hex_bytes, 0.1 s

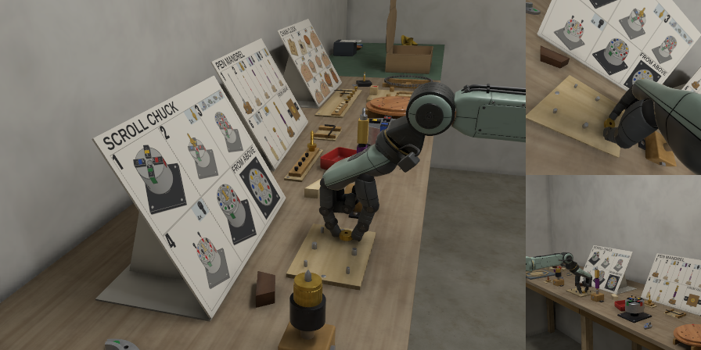R 139 440 803, 0 100 0, -90 0 43, 8, tips 20 36 148, 21 73 150, 8 52 83, -13 49 74. Base. Camera 468, -1 38 92, 100 2 0

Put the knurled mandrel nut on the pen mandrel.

7FF8027E6800800800FFF8008008008008008008018027E180080D7F5800800800
